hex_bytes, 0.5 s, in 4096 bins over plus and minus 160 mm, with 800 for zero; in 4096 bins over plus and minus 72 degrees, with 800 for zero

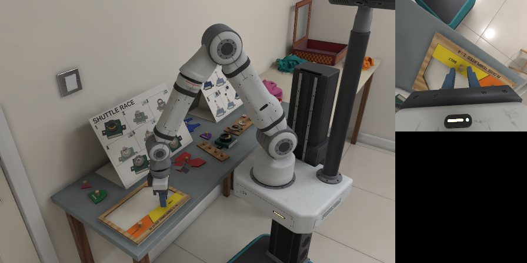R -144 802 878, 0 100 2, 1 2 -100, 28. Base. Camera 844, -2 51 86, 100 3 0

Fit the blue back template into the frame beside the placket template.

92B3C05197FB7FB84EACE800800800
